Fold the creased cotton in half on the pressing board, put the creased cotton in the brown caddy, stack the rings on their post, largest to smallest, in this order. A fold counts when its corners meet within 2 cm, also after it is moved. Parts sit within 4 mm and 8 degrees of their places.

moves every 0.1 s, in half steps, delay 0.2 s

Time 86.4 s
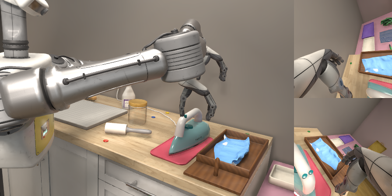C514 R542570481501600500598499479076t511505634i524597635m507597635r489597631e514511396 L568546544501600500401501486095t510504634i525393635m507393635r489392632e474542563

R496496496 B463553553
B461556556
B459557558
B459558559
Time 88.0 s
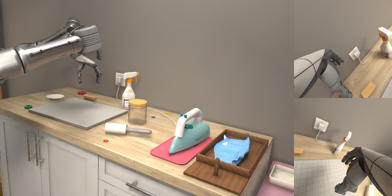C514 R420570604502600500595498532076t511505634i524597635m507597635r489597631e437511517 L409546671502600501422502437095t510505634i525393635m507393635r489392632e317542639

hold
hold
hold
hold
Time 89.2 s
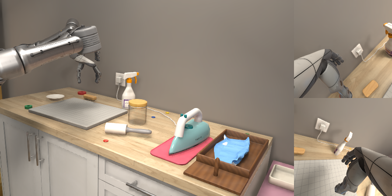C514 R419570604501600501595499532076t511505634i524597635m507597635r489597631e436511519 L408550674501600501427501431095t510505634i525393635m507393635r489392632e314544639

L480558540500464500500
L478560542500462500500
L476560542502462502500
L478560542502464502500
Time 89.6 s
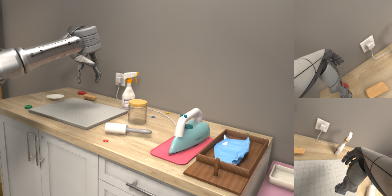C514 R420570604501600501595499532076t511505634i524597635m507597635r489597631e436511519 L404562683501600501446501416095t510505634i525393635m507393635r489392632e312549639

L478560542502464500500
L478560542500462500500
L476560542500462500500
L478560542502462500500
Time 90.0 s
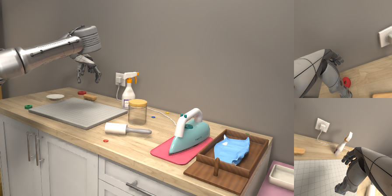C514 R419570604501600501595499532076t511505634i524597635m507597635r489597631e436511519 L399575693500600501471501404095t510505634i525393635m507393635r489392632e312555639

L478558542502464500500e526516492
L480554538502466500500
L482544532502472500500
L486536524502478500500
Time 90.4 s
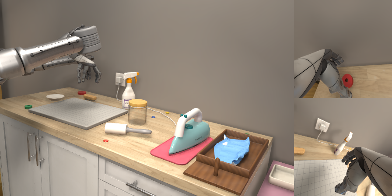C514 R420570604501600501595499532076t511505634i524597635m507597635r489597631e436511519 L395589703500600501498501400095t510504634i525393635m507393635r489392632e316560637

L490524514502484500500
L494512508502490500500
L498504502
L500500498500498500500
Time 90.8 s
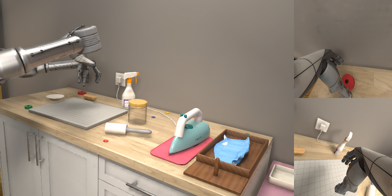C514 R420570604501600501595499532076t511505634i524597635m507597635r489597631e436511519 L392596708500600501514501401095t510505634i525393635m507393635r489392632e320563635

hold
hold
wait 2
L498494496
hold
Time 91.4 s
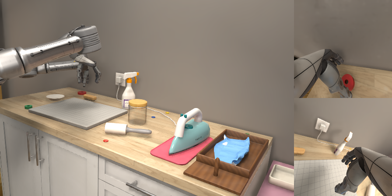C514 R419570604501600501595499532076t511505634i524597635m507597635r489597631e436511519 L392597709500600501515501401095t510505634i525393635m507393635r489392632e321563635

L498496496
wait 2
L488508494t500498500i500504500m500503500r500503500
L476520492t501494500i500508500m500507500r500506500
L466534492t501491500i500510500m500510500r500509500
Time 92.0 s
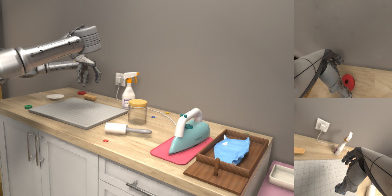C514 R419570604501600501595499532076t511505634i524597635m507597635r489597631e436511519 L392596709500600501515501401095t510505634i525393635m507393635r489392632e321563635

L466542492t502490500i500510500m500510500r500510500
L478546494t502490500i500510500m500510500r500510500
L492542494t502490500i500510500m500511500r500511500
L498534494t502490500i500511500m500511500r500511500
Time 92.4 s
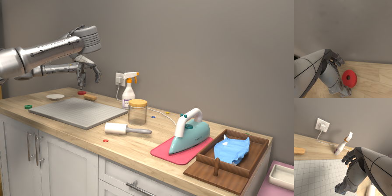C514 R419570604501600501595499533076t511505634i524597635m507597635r489597631e436511519 L386604708500600501515501401075t511495634i525404635m507403635r489402632e313568635

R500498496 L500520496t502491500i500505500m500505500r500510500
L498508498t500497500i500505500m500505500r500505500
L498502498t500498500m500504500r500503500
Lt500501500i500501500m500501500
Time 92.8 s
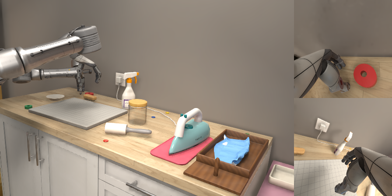C514 R420570604501600501595499532076t511505634i524597635m507597635r489597631e436511519 L385612708500600501515501401049t513482634i525417635m507416635r489417632e312572634

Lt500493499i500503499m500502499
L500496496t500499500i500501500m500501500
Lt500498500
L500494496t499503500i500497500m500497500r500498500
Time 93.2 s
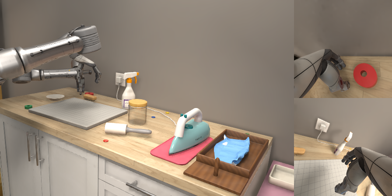C514 R419570604501600501595499533076t511505634i524597635m507597635r489597631e436511519 L385612708500600501515501401045t513481634i525419635m507419635r489419632e312572634

L500488496t499506500i500494500m500494500r500494500
L500478496t499509500i500491500m500491500r500491500e506486504
L502462496500498500500t498510500i500489500m500490500r500489500
L508448492500494500500t498511500i500489500m500489500r500489500
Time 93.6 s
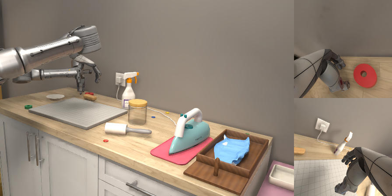C514 R419570604501600501595499532076t511505634i524597635m507597635r489597631e436511519 L385611708500600501515501401051t513483634i525416635m507415635r489415632e312572634

L522440486500488500500t498511500i500489500m500489500r500489500
L536444480500480502500t498511500i500490500m500489500r500490500
L548458476500474502500t498510500i500490500m500490500r500490500
L554474474500472500500m500493500
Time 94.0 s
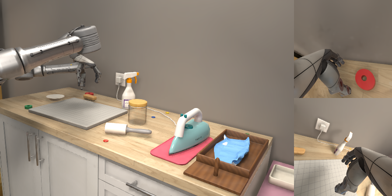C514 R419570604501600501595499532076t511505634i524597635m507597635r489597631e436511519 L388600706500600501522501402079t511497634i525401635m507401635r489400632e315567635

L544488478502478500500
L528496484502486500500
L512500490
hold
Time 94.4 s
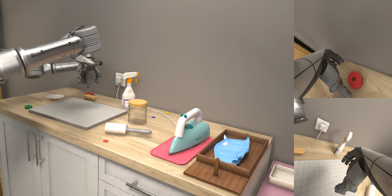C514 R420570604501600501595499532076t511505634i524597635m507597635r489597631e436511519 L398596702499600502538502408096t509505634i525393635m507393635r489392632e331563631

hold
hold
L500510494i500502500m500502500
L500524494t501497500i500506500m500505500r500504499
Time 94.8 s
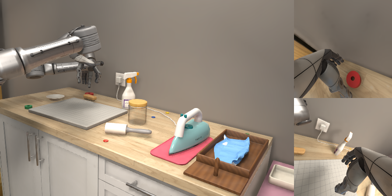C514 R419570604501600501595499533076t511505634i524597635m507597635r489597631e436511519 L399596702500600502540502408096t509505634i525393635m507393635r489392632e334563630

L500538496t501493500i500509500m500508500r500507499
L500546498t502491500i500510500m500510500r500509500
L500546496t502491500i500510500m500511500r500510500
L500540496500500500500t502491500i500510500m500511500r500511500e512512492
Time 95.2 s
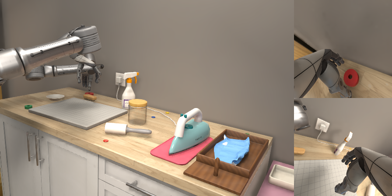C514 R419570604501600501595499532076t511505634i524597635m507597635r489597631e436511519 L399603701500600502540502408083t510500634i525401635m507399635r489398631e334565630

L500528496t502491500i500510500m500511500r500511500e512504494
L498518496t502491500i500511500m500510500r500510500
L498508496t502491500i500505500m500505500r500505500
Lt500501500i499500500m500501500r500505500
